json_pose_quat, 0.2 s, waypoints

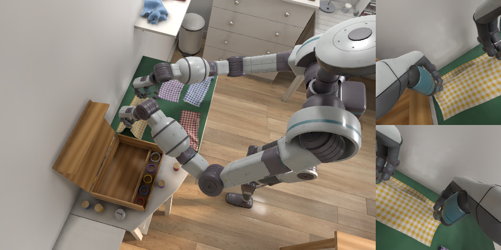R 844 -52 83, 0 1 -100, 100 2 0, 0, tips 22 46 152, 30 65 153, 6 59 154. L 838 131 86, 1 -1 -100, -100 -2 -1, 0, tips 22 -52 153, 30 -70 154, 6 -60 154. Base. Camera 440 741 1328, 7 -49 -87, -95 -29 9
{"right": {"position": [0.844, -0.052, 0.083], "rotation": [0.003, -0.699, -0.715, -0.006], "gripper": 0.000, "thumb": [0.022, 0.046, 0.152], "index": [0.030, 0.065, 0.153], "middle": [0.006, 0.059, 0.154]}, "left": {"position": [0.838, 0.131, 0.086], "rotation": [0.001, -0.714, 0.700, -0.005], "gripper": 0.000, "thumb": [0.022, -0.052, 0.153], "index": [0.030, -0.070, 0.154], "middle": [0.006, -0.060, 0.154]}, "base": [0.000, 0.000, 0.000]}

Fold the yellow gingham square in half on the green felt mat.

{"right": {"position": [0.845, -0.052, 0.096], "rotation": [0.003, -0.702, -0.712, -0.006], "thumb": [0.022, 0.048, 0.151], "index": [0.030, 0.064, 0.153], "middle": [0.007, 0.058, 0.153]}, "left": {"position": [0.840, 0.130, 0.100], "rotation": [0.000, -0.714, 0.700, -0.005], "thumb": [0.022, -0.061, 0.150], "index": [0.030, -0.067, 0.153], "middle": [0.006, -0.058, 0.153]}}
